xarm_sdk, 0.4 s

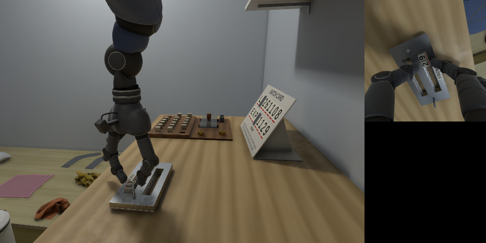R 169 -636 851, 0 0 -100, 40 91 0, 71, tips 0 -24 176, 15 21 178, -15 118 160. Base. Camera -299 -848 1122, 94 18 -27, 19 -98 -1
arm.set_servo_cartesian([168.7, -636.4, 851.2, -180.0, 0.3, 156.2])
arm.set_gripper_position(399)
arm.move_thumb(0.0, -24.4, 176.5)
arm.move_index(15.2, 20.9, 177.8)
arm.move_middle(-15.2, 118.2, 160.3)
base.move(0.0, 0.0, 0.0)

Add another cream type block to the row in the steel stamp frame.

arm.set_servo_cartesian([234.9, -625.2, 884.9, -180.1, 0.5, 156.7])
arm.set_gripper_position(400)
arm.move_thumb(0.0, -25.0, 176.6)
arm.move_index(15.2, 20.7, 178.2)
arm.move_middle(-15.2, 118.5, 160.1)
base.move(0.1, -0.1, 0.0)
